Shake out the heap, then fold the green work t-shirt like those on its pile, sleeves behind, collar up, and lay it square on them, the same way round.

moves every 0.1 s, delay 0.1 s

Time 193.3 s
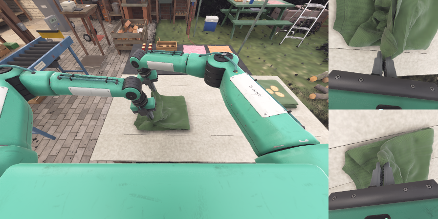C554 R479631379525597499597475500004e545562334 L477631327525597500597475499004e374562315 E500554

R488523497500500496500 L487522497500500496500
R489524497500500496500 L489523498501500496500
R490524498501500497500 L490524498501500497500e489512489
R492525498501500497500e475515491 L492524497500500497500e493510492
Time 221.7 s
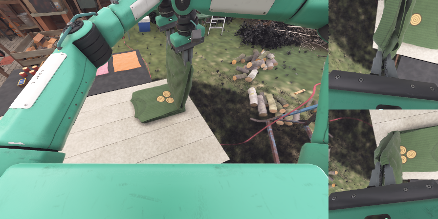C554 R522571360520598507408521468007e596517318 L506571409520598507407521468007e440540333 E500554

R501500510503500493500 L500502509503500493500
R501501508502500493500 L500501508502500493500
R501501507502500494500 L500500507502500494500
R500501505502500496500 L500501504502500496500
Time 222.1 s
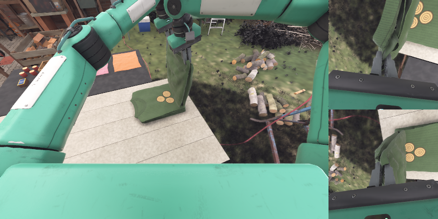C554 R523572365530595510410532469007e590516320 L506572414530595510410531469007e438543333 E500554

R501500503502500497500 L500500502501501497500
L500499500501501498500
hold
hold
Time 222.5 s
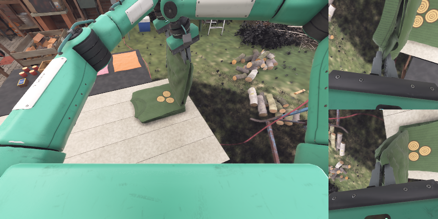C554 R524573367534593512412536470007e588516320 L506572416534593512412536470007e438544334 E500554

hold
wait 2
L500498498
hold
hold
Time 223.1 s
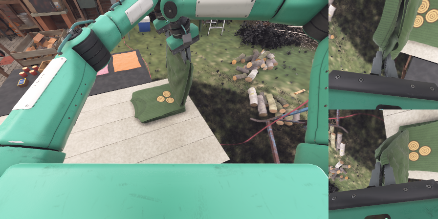C554 R524573367534593512412536470007e588516320 L507572416534593512412536470007e438544334 E500554

L500499498
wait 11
R501499500
R503499501e500500500
R505499501e501499499
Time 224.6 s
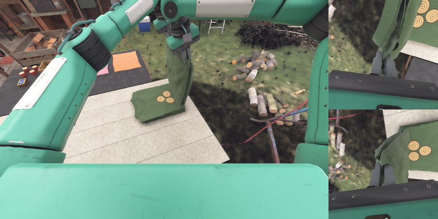C554 R524573367534593512412536470007e588516320 L507572416534593512412536470007e438544334 E500554

R507499502 L500500498
R508500502
R508500503 L499500498
R508500503 L499500498
